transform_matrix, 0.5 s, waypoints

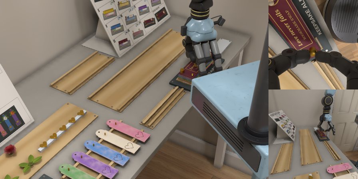R 450 34 79, -4 0 -100, -100 1 4, 8, tips 0 -18 158, 30 95 176, 0 14 160, -30 95 176. Camera -551 719 853, 73 -33 -60, -41 -91 -1
matrix: -0.008 -0.999 -0.038 0.450 -1.000 0.008 0.001 0.034 0.000 0.038 -0.999 0.079; gripper: 0.008; thumb: 0.000 -0.018 0.158; index: 0.030 0.095 0.176; middle: 0.000 0.014 0.160; ring: -0.030 0.095 0.176

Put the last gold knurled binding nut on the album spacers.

matrix: 0.185 -0.982 -0.040 0.438 -0.983 -0.185 -0.001 0.051 -0.006 0.039 -0.999 0.072; gripper: 0.000; thumb: 0.000 -0.011 0.154; index: 0.030 0.095 0.175; middle: 0.000 0.004 0.154
